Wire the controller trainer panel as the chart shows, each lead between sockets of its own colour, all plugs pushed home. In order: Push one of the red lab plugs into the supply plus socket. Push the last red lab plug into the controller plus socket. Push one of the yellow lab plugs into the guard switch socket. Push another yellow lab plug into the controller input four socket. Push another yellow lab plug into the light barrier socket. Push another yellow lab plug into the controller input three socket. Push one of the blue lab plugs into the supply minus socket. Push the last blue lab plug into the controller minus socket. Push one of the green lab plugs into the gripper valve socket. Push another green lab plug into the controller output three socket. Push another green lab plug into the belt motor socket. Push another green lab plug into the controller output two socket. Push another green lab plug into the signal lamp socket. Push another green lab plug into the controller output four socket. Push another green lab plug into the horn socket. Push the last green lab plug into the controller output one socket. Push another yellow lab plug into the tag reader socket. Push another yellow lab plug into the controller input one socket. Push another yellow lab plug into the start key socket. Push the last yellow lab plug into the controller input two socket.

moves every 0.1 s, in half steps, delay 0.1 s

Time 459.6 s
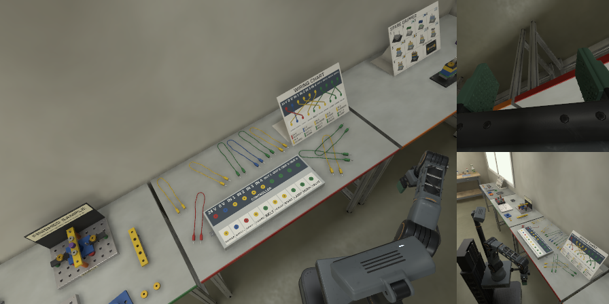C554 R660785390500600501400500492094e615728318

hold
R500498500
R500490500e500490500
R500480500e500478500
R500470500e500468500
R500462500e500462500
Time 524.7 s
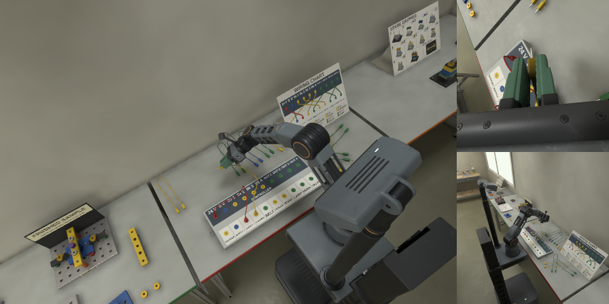C554 R461765424428559464487539591012e545689390

R549512480494478440500
R548518484499484437500
R547526488505488436500
R545532491510492437500
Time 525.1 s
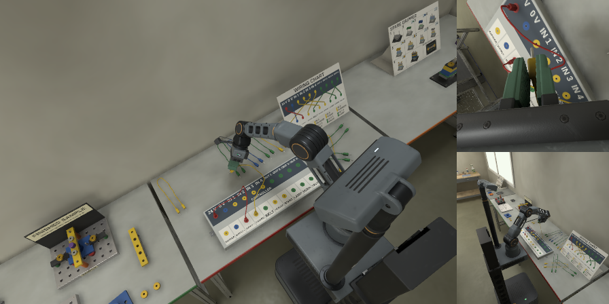C554 R471768420464581454493547588012e544689389

R544540493511494436500
R542544494516496438500
R540548496520496439500
R540548498524498440500
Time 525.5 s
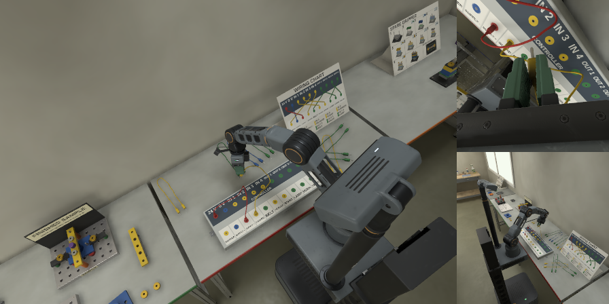C554 R480776418504592462509538592012e538693389

R543554499527498441500
R547558501532498445500
R559568500532498455500
R571574498527498464500
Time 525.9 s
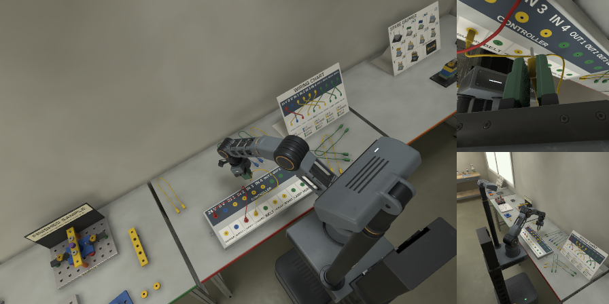C554 R489787418542589480519513597012e530700387

R564562495518498478500
R545542493
R523520493
hold
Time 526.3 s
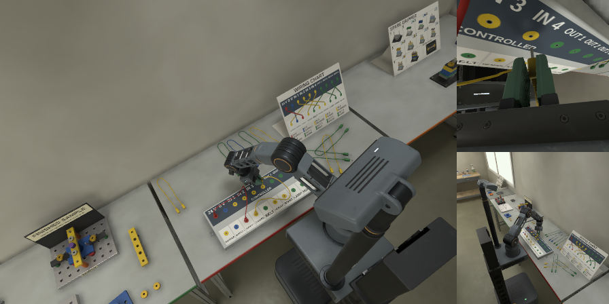C554 R501799417553584490519500598012e528702387

R500500500
hold
hold
R498508502
R498518502502500502500
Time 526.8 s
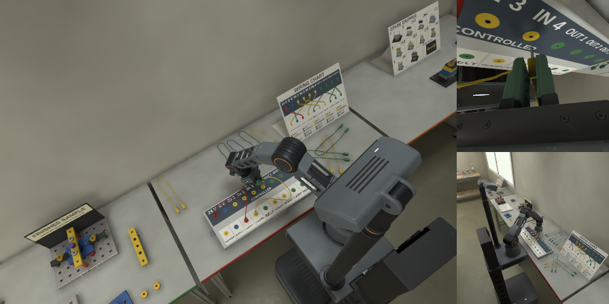C554 R501799417553584490519500598012e528702387

R498520502
R500514502
R500512500
R500512500
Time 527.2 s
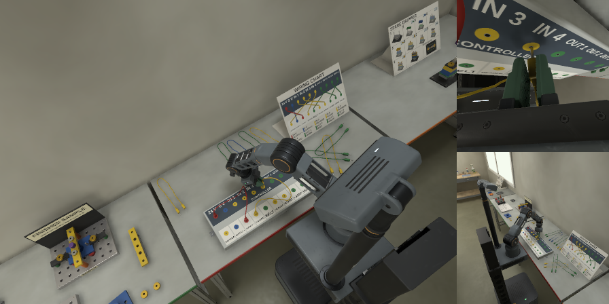C554 R501803417552585491519499598012e527703388

R500510500
hold
hold
hold
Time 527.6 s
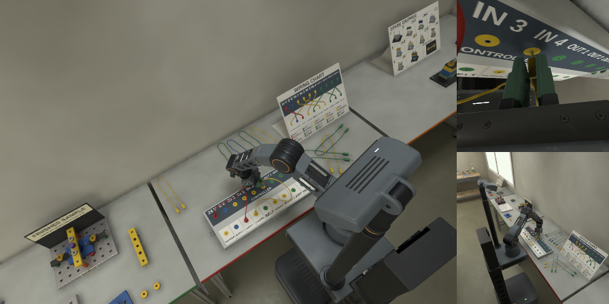C554 R501804417553584490519499598012e526704388

R500508502
R500516500
R498522500
R500522502
R500518502
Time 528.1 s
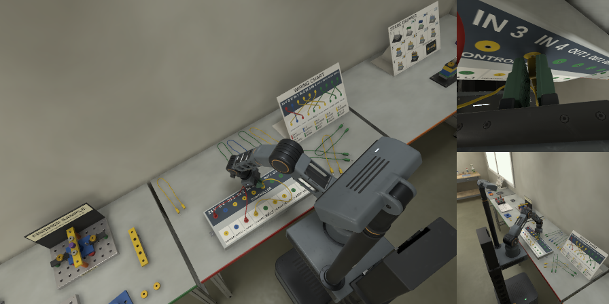C554 R501806417553584490520499598012e525706388

hold
hold
R498500502500500500500
hold
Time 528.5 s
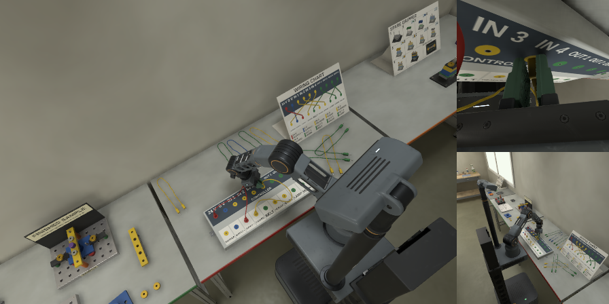C554 R501807417553584490520499598012e525706389

hold
hold
R500500500500500500500
hold
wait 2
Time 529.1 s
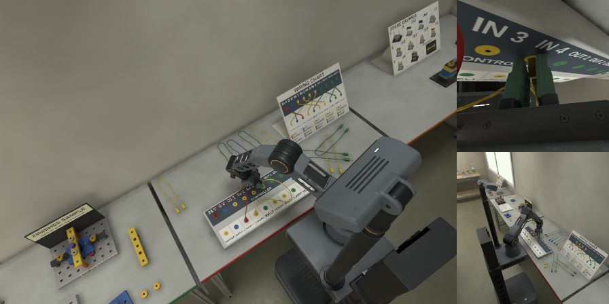C554 R501807417554584490520499598012e525706389

R500500500500500500515
R500500500500500500512
hold
hold
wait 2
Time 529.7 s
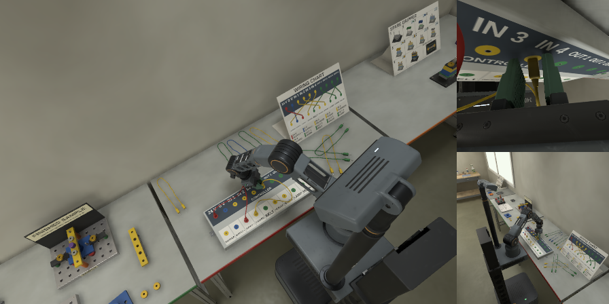C554 R501807417554584490520499598024e525706389

R498496502500500500508
R489480504500498502500
R480456510499496504500
R478422515493494507500
R489396518487490509500
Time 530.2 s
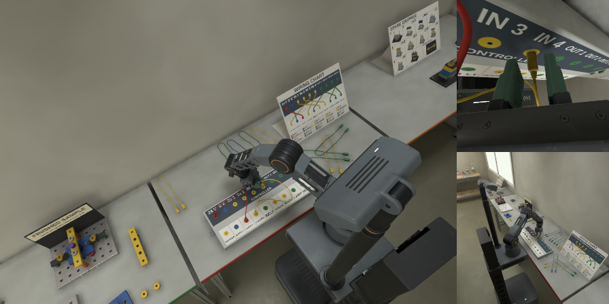C554 R499802418553585490518500598032e526705388

R514386520480484514500
R541392520474478522500
R565410519469470529500
R581428518468466531500
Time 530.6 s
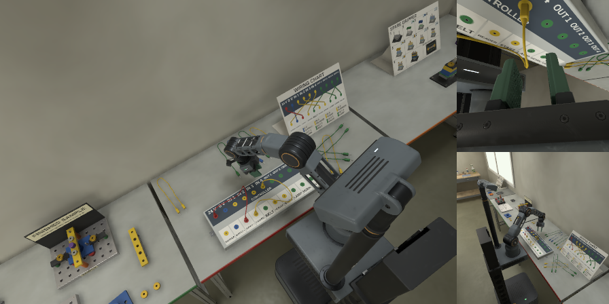C554 R501780422544588485506514599032e536692386

R589446516468464531500
R591458516466464532500
R591472516466464533500
R589482516468464533500
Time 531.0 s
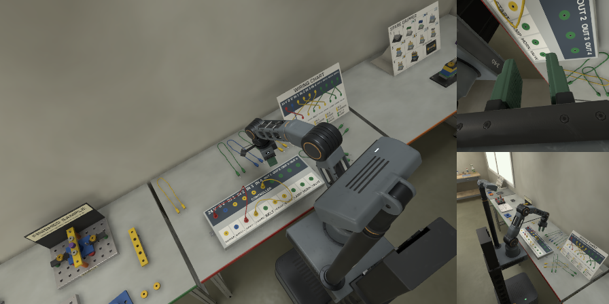C554 R519767426528592473476534591032e553681383

R589492516468462533500
R587498517468462533500
R587504517468462533500
R587508517468462533528
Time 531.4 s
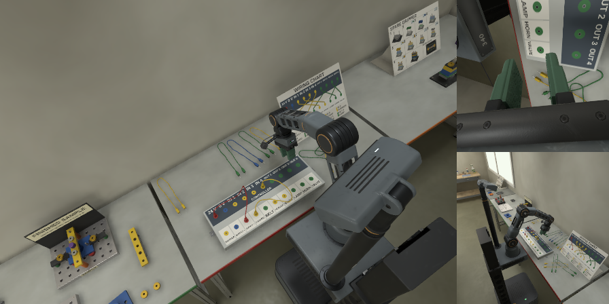C554 R538765429515590458444543571032e564678385

R587514517466462533500
R587520517466464532500
R590530518468464533500
R590540520468462533500
